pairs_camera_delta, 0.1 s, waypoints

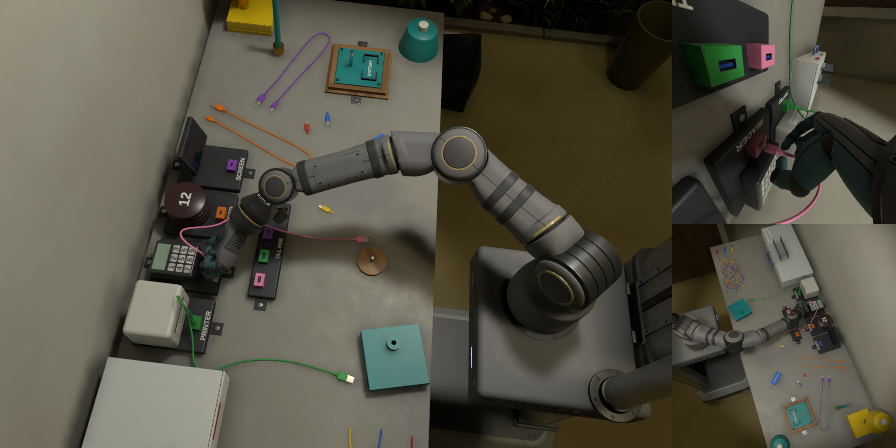R -253 68 1063, -80 19 57, -11 89 -45, 4, tips 12 27 89, 15 51 91, 6 38 52. Base. Camera 1047, 4 -44 -90

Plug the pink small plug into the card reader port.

position x=+0 y=-2 z=-3 rotation rx=+0.1 ry=+0.5 rz=+0.0 thumb thumb_x=+0 thumb_y=+0 thumb_z=+0 index index_x=+0 index_y=+1 index_z=+0 middle middle_x=+0 middle_y=-1 middle_z=+4 | base forward=+0 left=+0 turn_left=+0.0
